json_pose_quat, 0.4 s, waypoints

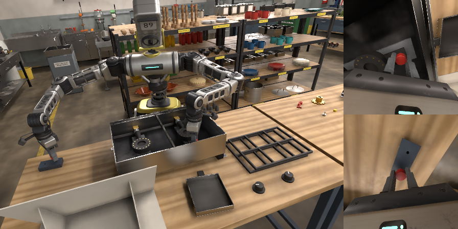R 462 -483 52, 0 0 -100, -67 -75 0, 26. L 474 190 102, -1 0 -100, 96 -29 0, 26. Base. Camera 1240 114 689, -87 -2 -50, 1 100 -6
{"right": {"position": [0.462, -0.483, 0.052], "rotation": [0.002, 0.934, -0.356, 0.000], "gripper": 0.026}, "left": {"position": [0.474, 0.190, 0.102], "rotation": [0.001, -0.802, -0.598, 0.003], "gripper": 0.026}, "base": [0.000, 0.000, 0.000]}

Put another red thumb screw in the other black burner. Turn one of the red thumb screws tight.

{"right": {"position": [0.455, -0.423, 0.119], "rotation": [-0.001, 0.994, -0.110, -0.002], "gripper": 0.000}, "left": {"position": [0.475, 0.191, 0.102], "rotation": [-0.003, -0.976, -0.218, 0.000], "gripper": 0.001}}
